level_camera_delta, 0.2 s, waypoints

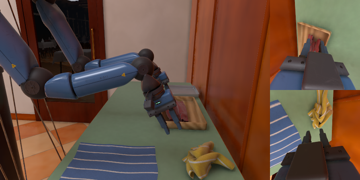R 124 312 594, 46 88 -6, 88 -47 -11, 32. L 152 314 894, 46 89 -6, -88 46 12, 32. Base. Camera 468, 0 29 96, 100 1 0

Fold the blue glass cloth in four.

R475503480501499504500 L474503478501499504500 B500500500
